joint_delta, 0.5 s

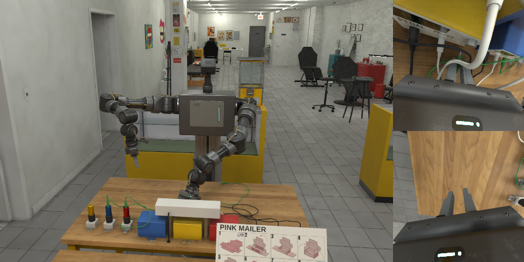R joints 109 63 -114 119 -75 11 35, 419 -387 203, -5 14 -99, 94 35 0, 22. L joints 72 -8 -98 45 -42 -15 140, 670 -91 37, 40 -32 -86, -1 -94 34, 10. Torso joints 840. Base. Camera 2124 99 943, -95 -8 -30, -8 100 0

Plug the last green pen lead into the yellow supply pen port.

L500476498427506540470490 B500500500
